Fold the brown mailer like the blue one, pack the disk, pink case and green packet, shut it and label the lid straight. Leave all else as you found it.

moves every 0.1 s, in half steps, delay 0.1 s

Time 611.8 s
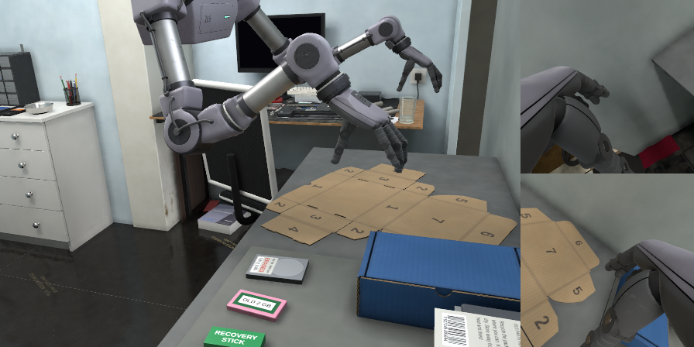C520 R552569453500600500594500467096t515488623i526605624m505606625r484606622l460602603e465561489 L633569628500600500406500533096t515512623i526395624m505394625r484394622l460398603e536550648

hold
Lt507496501i500497499m500499500
Lt537474501i501491496m500491499r500496499
Lt557444487i503475486m500478495r499486495l499495497
Lt548419466i504468477m500462483r497472485l498490493
Lt508414454i503472476m500466480r497470480l496484486
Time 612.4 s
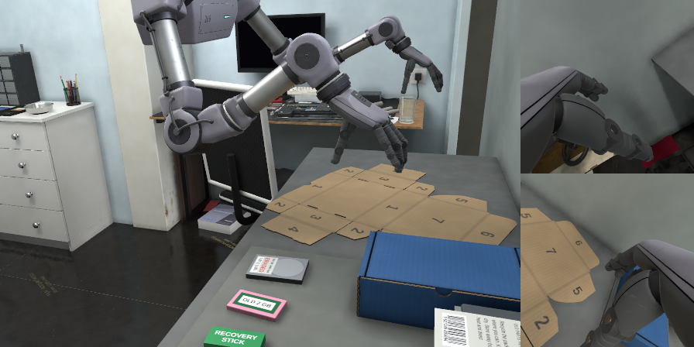C520 R552569453500600500594500466096t515488623i526605624m505606625r484606622l460602603e465561489 L633569628500600500406500533081t567473618i528378616m505376622r483383618l460395601e536550648

Lt484442466i502486486m500480484l496484484
Li500496496m500492492r499491492l498493493
Lt491493497i500498498m500499499l499497497
Lt494502506i499507506m500524517r501512510l500501501
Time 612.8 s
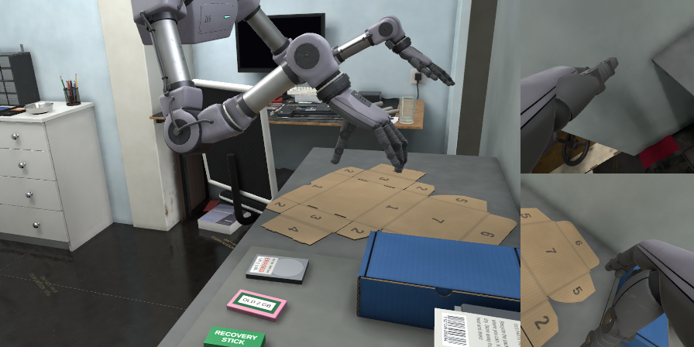C520 R552569453500600500594500466096t515488623i526605624m505606625r484606622l460602603e465561489 L633569628500600500406500533032t562400577i530360601m505348603r480357600l456381590e536550648

Lt490510513i498518514m500582518r506561522l506526514
Lt482516515i497523517m500605477r509598492l514568507
Lt477517511i498516510m500575440r506584448l516577470
Lt484511505i499510505r502538440l509548450
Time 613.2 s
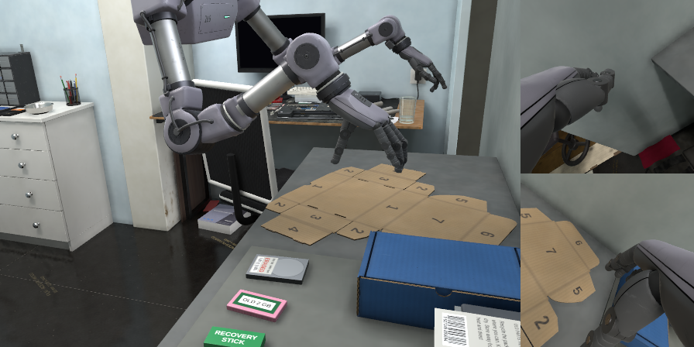C520 R552569453500600500594500466096t515488623i526605624m505606625r484606622l460602603e465561489 L633569628500600500406500533000t546412591i528380617m505450602r488445608l468435603e536550648

Li499508503
Lt497503502
Ll500500496
R500494500 L500494500t499501500
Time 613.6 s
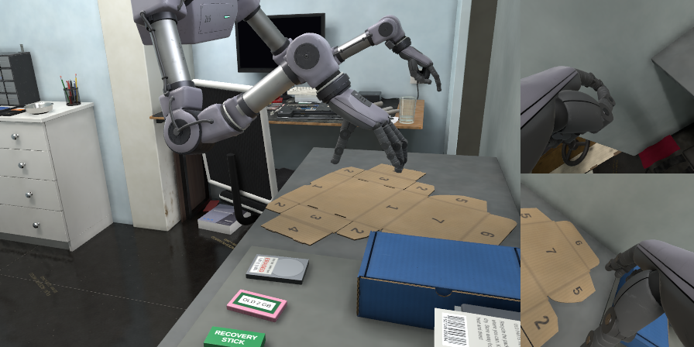C520 R552569453500600500594500466096t515488623i526605624m505606625r484606622l460602603e465561489 L633569628500600500406500533000t534421595i527390621m505460564r489462559l473464555e536550648

R500480500e500482500 L500480500e500482500
R500464500e500464500 L500464500e500464500
R502454500e500456500 L502454500e500456500
R500456500e502458500 L500456500e500458500
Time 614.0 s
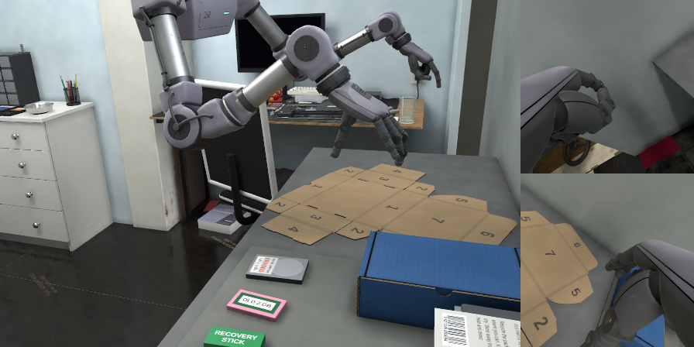C520 R552564453500600500594500466096t515488623i526605624m505606625r484606622l460602603e465555489 L633564628500600500406500534000t533422595i526390621m505460564r489462559l473464554e536544648

R500462500e498460500 L500462500e500460500
R500478500e496472503 L500480500e498472498
hold
hold
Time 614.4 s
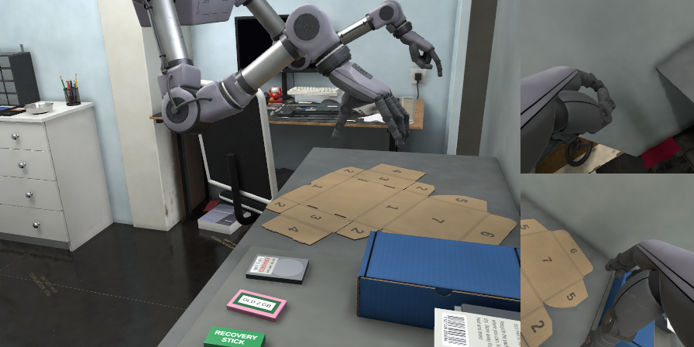C520 R552557453500600500594500466096t515488623i526605624m505606625r484606622l460602603e465549489 L633557628500600500406500533000t533422595i526390621m505460564r489462559l473464554e536538647

hold
hold
R498502500498496500500 L499500496500502500500
R488518500492480503500 L497518478498508502500
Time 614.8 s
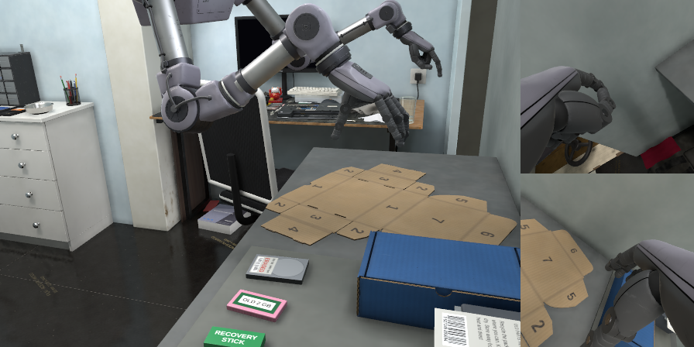C520 R552557453500600500594500467096t515488623i526605624m505606625r484606622l460602603e465550489 L633558627500600500406500534000t533422595i526390621m505460564r489462559l473464554e536538647

R478536500489464508500 L494538460497516505500
R473540498487458508500 L490546453495518505500
R474536500487458506500 L490542453495516505500
R474536500487458506500 L490542453495516505500
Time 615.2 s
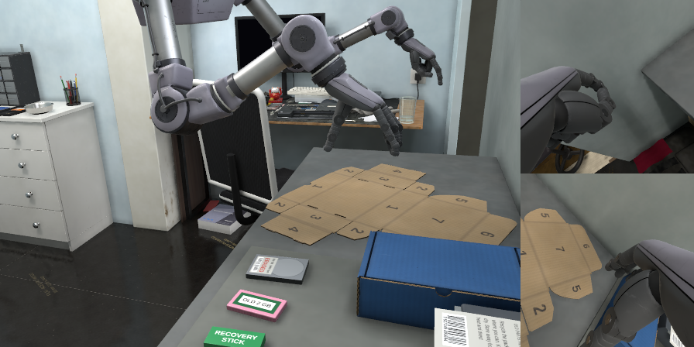C520 R547564453496600491600503491096t515488623i526605624m505606625r484606622l460602603e456549486 L631565619497600497410498543000t533422595i526390621m505460564r489462559l473464554e535540641

R472538500487456506500 L490544447494518503500
R472536502488458504500 L488542447494518503500
R472532502490460502500 L486538450494518503500
R472532502490460502500 L486536448492518503500
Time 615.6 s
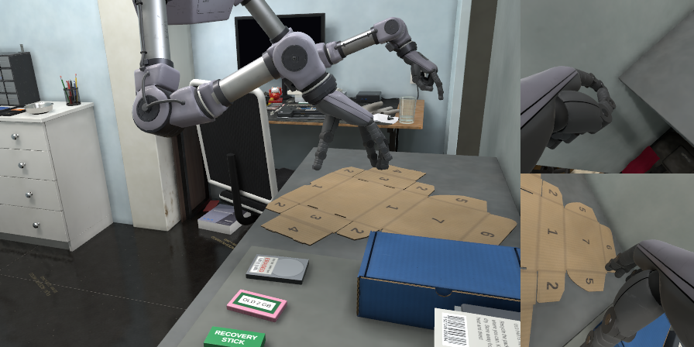C520 R541572453497598480597507522096t515488623i526605624m505606625r484606622l460602603e448548482 L629574608493600494417498555000t533422595i526390621m505460564r489462559l473464554e534542635

R470532503490458502500 L483538442492518503500
R468534505490456500500 L480538440492518501500
R468532505489456498500 L478538437492520501500
R472528504491462497500 L479534443492518501500
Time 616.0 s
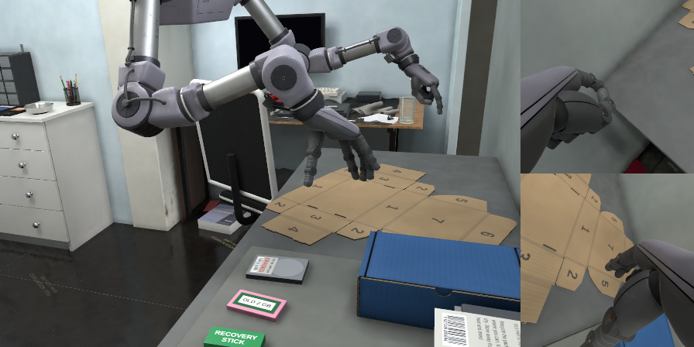C520 R535579453505596473585510551096t515488623i526605624m505606625r484606622l460602603e438545479 L625582596491599490425500566000t533422595i526390621m505460564r489462559l473464554e533543628

R474524504493464497500 L481528444492516501500
R473524506493462497500 L479530443492516501500
R469524509493460495500 L476532437492518499500
R469524509493460493500 L473530433490518500500
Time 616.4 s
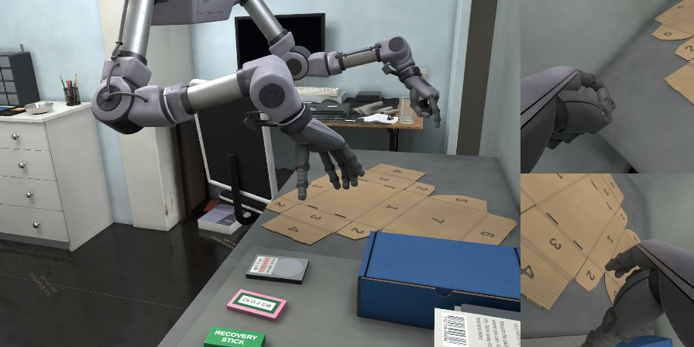C520 R529584454516594470567512573096t515488623i526605624m505606625r484606622l460602603e431542475 L620589583488598486434503575000t533422595i526390621m505460564r489462559l473464554e532544621

R471522509493462493500 L471528434490516500500
R473520508493464493500 L472526438492516499500
R473518508495468493500 L473522444492514499500
R473516510494468491500 L470520440490514500500
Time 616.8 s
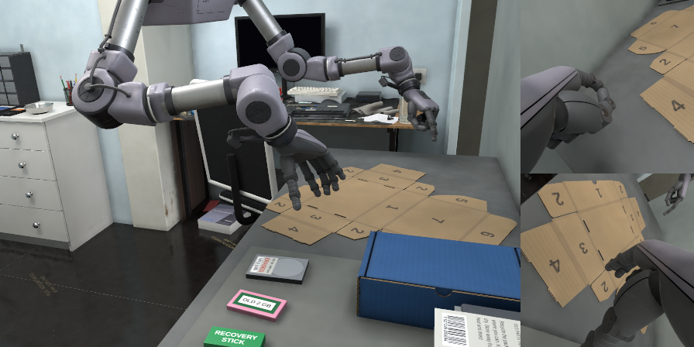C520 R524589456529591471546514588096t515488623i526605624m505606625r484606622l460602603e424537471 L614595569486597481444509582000t533422595i526390621m505460564r489462559l473464554e530544614

R471516511494466491500 L468522436489516498500
R473514510496468490500 L468520436491516497500
R475512510496472488500 L468516438491514497500
R474510512496472488500 L466516437489514498500
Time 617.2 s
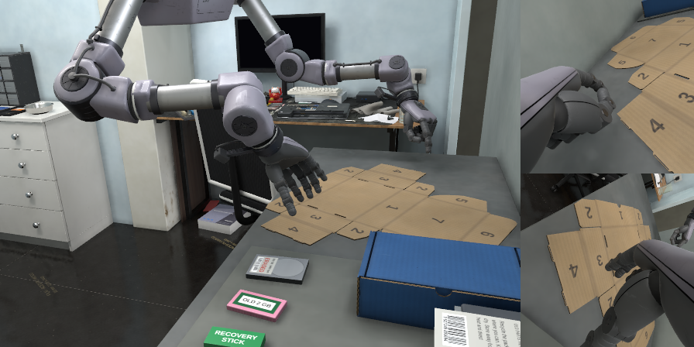C520 R519592459542587476525515596096t515488623i526605624m505606625r484606622l460602603e418532468 L607599555485596476454515587000t533422595i526390621m505460564r489462559l473464554e528544607

R474510512496470488500 L462516439489514498500
R483506507499480492500 L475510459494510499500
hold
hold
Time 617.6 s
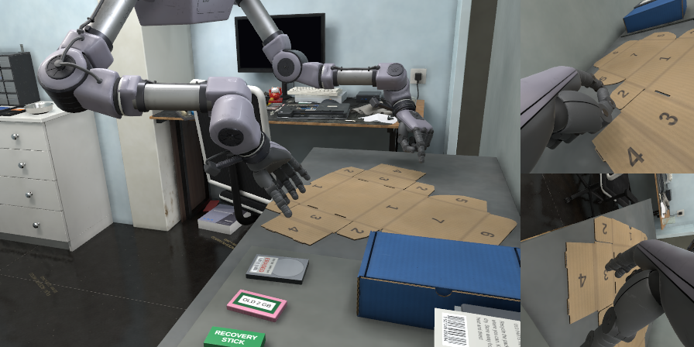C520 R514593461551584482510516598096t515488623i526605624m505606625r484606622l460602603e415528466 L601602545484595472462521590000t533422595i526390621m505460564r489462559l473464554e527543603

hold
B500501499
B500510492
B500525479
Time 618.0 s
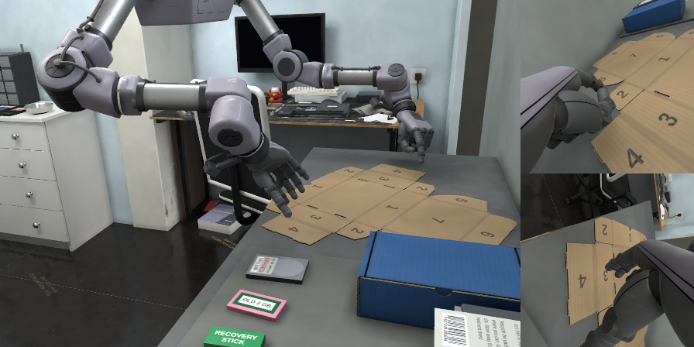C520 R514593461551584482510515598096t515488623i526605624m505606625r484606622l460602603e414528467 L601602545484595472462521590000t533422595i526390621m505460564r489462559l473464554e528543604

B501539467
B502546460
B502544462
B501532473
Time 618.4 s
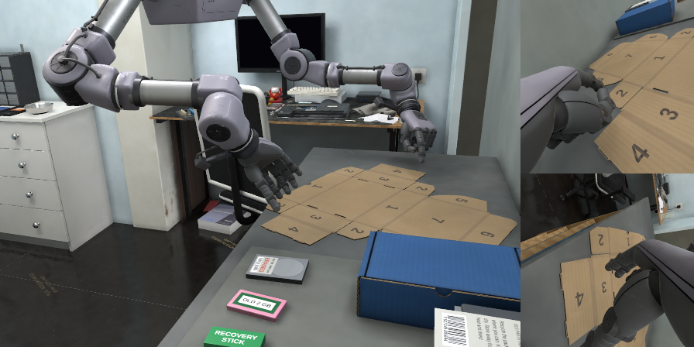C520 R509594472549584477520515597096t515488623i526605624m505606625r484606622l460602603e410528489 L604602546482595474471520593000t533422595i526390621m505460564r489462559l473464554e537543613

B500515487
hold
hold
hold
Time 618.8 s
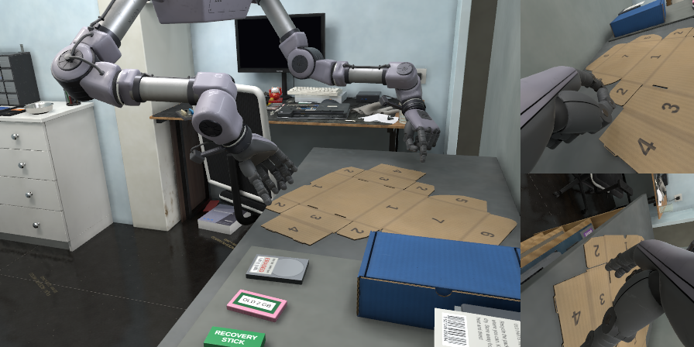C520 R507593475548584475523515596096t515488623i526605624m505606625r484606622l460602603e409528493 L605602546480595474474521594000t533422595i526390621m505460564r489462559l473464554e539543614

hold
hold
hold
R496540503 L496540501
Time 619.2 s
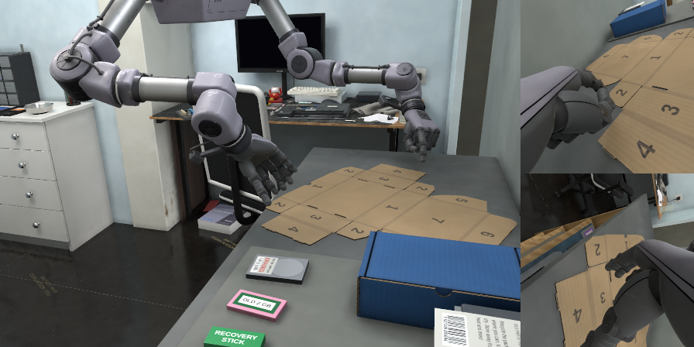C520 R507593475548584475523515596096t515488623i526605624m505606625r484606622l460602603e409528493 L605602546481595474474521594000t533422595i526390621m505460564r489462559l473464554e539543614

R495576505 L494576501
R495574509 L495574505
R500546502 L498544502
R500520498 L498520498
